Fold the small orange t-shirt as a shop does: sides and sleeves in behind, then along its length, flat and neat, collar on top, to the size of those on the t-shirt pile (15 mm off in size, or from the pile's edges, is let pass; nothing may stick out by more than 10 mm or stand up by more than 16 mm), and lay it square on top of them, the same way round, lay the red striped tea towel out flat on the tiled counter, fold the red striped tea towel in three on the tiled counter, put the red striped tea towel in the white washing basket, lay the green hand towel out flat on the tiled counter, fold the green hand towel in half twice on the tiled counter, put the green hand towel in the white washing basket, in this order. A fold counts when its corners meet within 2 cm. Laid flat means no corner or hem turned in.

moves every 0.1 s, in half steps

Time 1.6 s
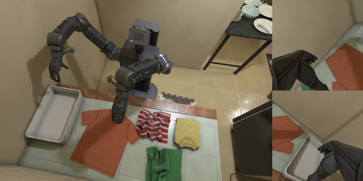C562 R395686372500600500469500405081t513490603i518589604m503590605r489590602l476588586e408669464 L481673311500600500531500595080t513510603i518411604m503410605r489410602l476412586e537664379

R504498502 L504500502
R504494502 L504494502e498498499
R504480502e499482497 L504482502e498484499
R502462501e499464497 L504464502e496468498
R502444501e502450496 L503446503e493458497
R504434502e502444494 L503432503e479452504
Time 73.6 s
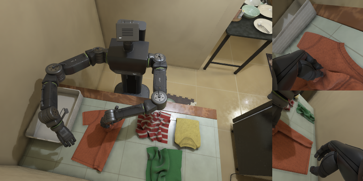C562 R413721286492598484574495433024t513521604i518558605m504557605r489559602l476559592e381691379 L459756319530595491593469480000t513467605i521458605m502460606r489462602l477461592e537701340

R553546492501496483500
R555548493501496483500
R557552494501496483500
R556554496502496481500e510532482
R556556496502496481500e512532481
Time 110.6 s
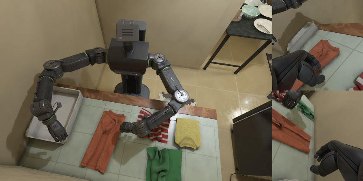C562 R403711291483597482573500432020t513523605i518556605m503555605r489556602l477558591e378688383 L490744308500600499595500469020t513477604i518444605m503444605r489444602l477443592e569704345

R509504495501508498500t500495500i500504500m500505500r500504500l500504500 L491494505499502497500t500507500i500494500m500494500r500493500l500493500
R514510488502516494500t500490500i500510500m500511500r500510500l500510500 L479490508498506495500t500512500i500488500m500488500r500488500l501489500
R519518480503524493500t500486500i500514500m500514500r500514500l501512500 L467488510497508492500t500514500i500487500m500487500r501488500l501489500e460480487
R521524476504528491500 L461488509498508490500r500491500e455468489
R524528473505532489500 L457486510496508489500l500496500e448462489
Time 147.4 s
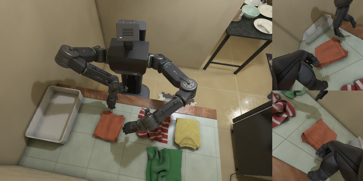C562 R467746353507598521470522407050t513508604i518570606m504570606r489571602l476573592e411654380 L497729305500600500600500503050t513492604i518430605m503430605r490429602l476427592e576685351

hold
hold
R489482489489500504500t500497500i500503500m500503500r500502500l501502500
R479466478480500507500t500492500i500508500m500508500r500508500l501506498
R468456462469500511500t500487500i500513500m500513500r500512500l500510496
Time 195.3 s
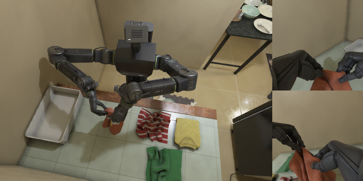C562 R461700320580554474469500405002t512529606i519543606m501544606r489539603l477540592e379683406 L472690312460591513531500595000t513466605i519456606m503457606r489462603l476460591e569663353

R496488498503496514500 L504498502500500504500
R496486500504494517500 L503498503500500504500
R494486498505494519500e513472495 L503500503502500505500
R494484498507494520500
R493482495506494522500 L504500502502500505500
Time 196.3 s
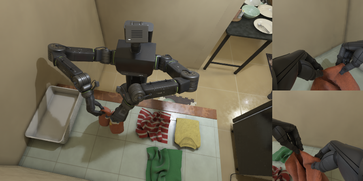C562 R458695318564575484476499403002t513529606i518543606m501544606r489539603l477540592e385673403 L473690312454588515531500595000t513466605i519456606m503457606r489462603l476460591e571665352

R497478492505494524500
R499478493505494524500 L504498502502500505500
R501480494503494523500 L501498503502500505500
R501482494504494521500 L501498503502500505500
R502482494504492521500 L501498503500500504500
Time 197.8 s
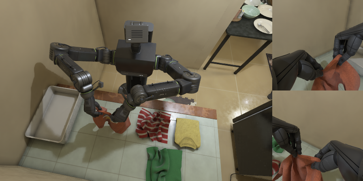C562 R456688315539592494486500401002t513529606i518543606m501543606r489539603l477540592e393665396 L473690312448584517531500595000t513466605i519456606m503457606r489462603l476460591e574667351

hold
R499498502
hold
hold
hold
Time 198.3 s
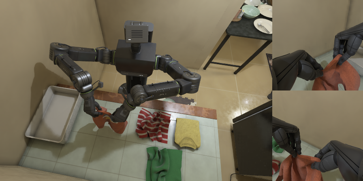C562 R456688315539592494486500401002t513529606i518543606m501543606r489539603l477540592e393665396 L473690312448584517531500595000t513466605i519456606m503457606r489462603l476460591e574667351

hold
hold
hold
hold
hold
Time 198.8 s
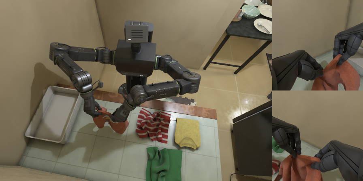C562 R456688315539592494486500401002t513529606i518543606m501543606r489539603l477540592e393665396 L473690312448584517531500595000t513466605i519456606m503457606r489462603l476460591e574667351

hold
hold
hold
hold
hold
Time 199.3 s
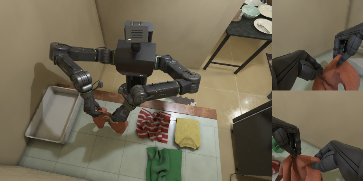C562 R456688315539592494486500401002t513529606i518543606m501543606r489539603l477540592e393665396 L473690312448584517531500595000t513466605i519456606m503457606r489462603l476460591e574667351

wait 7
R502498501 L502498501
R498498490 L498498490
R492498479e509496489 L492500479e483502493
R487498468 L487500470
R485500465 L485500465
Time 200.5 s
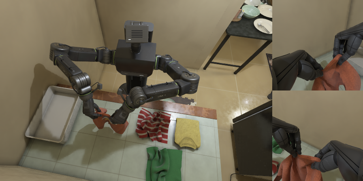C562 R455688311539592494486500401002t513529606i518543606m501543606r489539603l477540592e394664395 L471690308448584517531500595000t513466605i519456606m503457606r489462603l476460591e571667350

R485500463499500502500 L485500463
R485500463 L485500463
R484500461 L483502462
R484502461 L483502462
R482502460 L482502462
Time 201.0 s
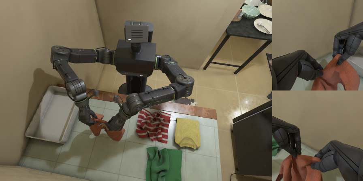C562 R451688304538592495486500401002t513529606i518543606m501543606r489539603l477540592e396666390 L468690301448584517531500595000t513466605i519456606m503457606r489462603l476460591e565670347

R482502462 L482504462
R482502462 L482504462
R482506462 L482506460
R481512459e515506474 L479510458
R479518458 L478516456
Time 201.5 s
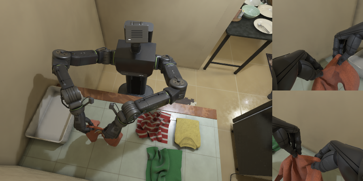C562 R447690294538592495486500401002t513529606i518543606m501543606r489539603l477540592e398667385 L463692291448584518531499595000t513466605i519456606m503457606r489462603l476460591e556674345

R479526458 L478526456
R478532460 L479534458
R480540465 L480538465
R484544476 L483542473e466524494
R489546491 L489542489497500501500
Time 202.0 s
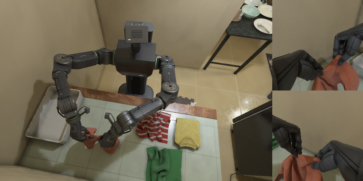C562 R442697285539592495486500401002t513529606i518543606m501543606r489539603l477540592e399671380 L458699282448584518531499595000t513466605i519456606m503457606r489462603l476460591e547679342

R493546506497500501500 L496544505496500500500
R500548520496500500500 L501546518494500499500
R504552530494500499500e473512521 L505550528494500499500
R508556538494500498500 L508554536494500499500
R510558543494500498500 L511554541494500499500
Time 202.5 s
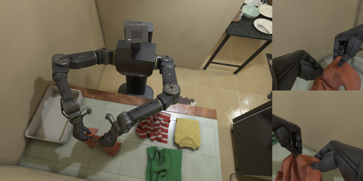C562 R441708289539592491486497401002t513529606i518543606m501543606r489539603l477540592e394675384 L457710285448584514531503595000t513466605i519456606m503457606r489462603l476460591e552681342

R509558545494500499500 L509556545494500499500
R508556547494500499500 L508556547494500499500
R509556550494500499500 L509556550494500499500e524492504
R510556552496500500500 L511554550494500499500e522490505
R512554553495500502500e472530525 L512552553494502499500e520492504
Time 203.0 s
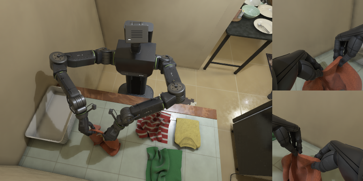C562 R442719297539591487485492401001t513529606i519543606m501543606r489539603l477540592e388679391 L459721293448585510531508595000t513466605i519456606m503457606r489462603l476460591e558679342

R511554555495498502500e473536523 L511552555494502499500
R511554555493498501500e472540525 L511552557494500499500
R511554555493500501500 L511552557494500499500
R511552555493500501500 L511552557494502499500
R511550555 L511550555494502499500
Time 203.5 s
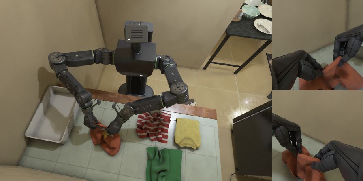C562 R444731308538591483486487402001t513529606i519543606m501543606r489539603l477540592e382686397 L461732304449586506531512594000t513466605i519456606m503457606r489462603l476460591e562681342

R510550552495498502500 L512550553494504499500
R510550552495498502500 L510550552494506499500
R511550550495498502500 L510548552492506499500e510534491
R511546550495498502500 L508544551492506499500e508534492
R510542548495498502500 L509540550494506499500e509532493
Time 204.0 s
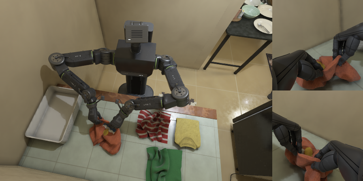C562 R446743320537591479487482402001t513529606i519543606m501543606r489539603l477540592e378694402 L463744316450586502534518592000t513466605i519456606m503457606r489462603l476460591e565688340

R511538546495498502500 L510536548494506499500e505534493
R510532543495498502500 L510530543496506500500e509526495
R509528541497498503500e491530516 L509526541496506500500e508522497
R508524538 L509522539e503520497
R508522536498498504500 L508520538498506499500e503520497
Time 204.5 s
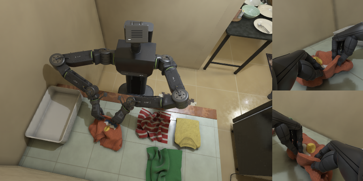C562 R448750328535590476488479403001t513529606i519543606m501544606r489539603l477540592e376700406 L464750325450586501538521590000t513466605i519456606m503457606r489462603l476460591e567694339

R507518534 L507518535e503518497
R507516529498500504500 L507514534498506499500e498512499
R506514527 L506512531498504499500
R506512522501498503500 L506508527498504499500
R504508515501498503500 L505506519
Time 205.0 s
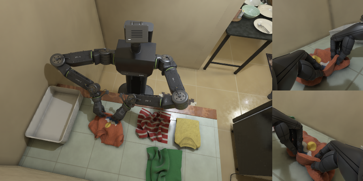C562 R449754334534591475489478403001t513529606i519543606m501544606r489539603l477540592e375703408 L465753331450587501541522588000t513466605i519456606m503457606r489462603l476460591e567696339

hold
hold
hold
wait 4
Rt502527488i498488494m503494496r500504500l498505501 Lt503475487i498514494m501505496r499495501l499496501
Rt500506497i499505500m502508499r499512501l497515502 Lt501497497i499496499m500490499r498482502l498485502
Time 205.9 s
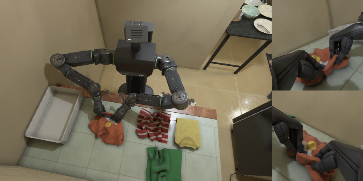C562 R449754335533591476490478403002t513530605i518545606m502545607r489541603l476543592e375703409 L465754333450587502542522588000t513465604i520456606m503455606r489459603l476458592e567697339

Rt500486499i499518501m500520500r499525501l499524501 Lt500518500i499481500m500477501r499473501l500475501
Rt499480499i500521499m501520499r499523499 Lt500524500i499480499m501482499r500480499
Rt499480499i500518498m501515498r501515498 Lt500523501i498481499m501486499r502491498
Rt500491500i500508499m501506499l502507498 Lt500511500i499492499m500495499r502495498l502494499
Rt500498500 Lt500503500l501496499
